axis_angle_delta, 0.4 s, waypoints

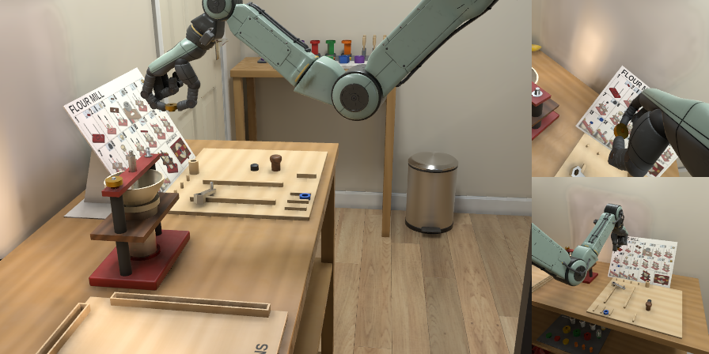R 649 377 233, 1 1 -100, 76 66 1, 11, tips 22 35 129, 24 76 131, 8 54 76, -13 52 68. Base. Camera -524 1048 582, 73 -58 -36, -63 -77 -3

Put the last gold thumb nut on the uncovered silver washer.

position: -9.7 10.6 0.3; rotation: 0.01 0.01 1.00 15.6; gripper: 0.0; thumb: 0.1 0.9 -0.4; index: 0.2 -1.0 -0.4; middle: 0.0 0.0 0.0; ring: 0.0 0.0 0.0
base: 0.0 0.0 0.0
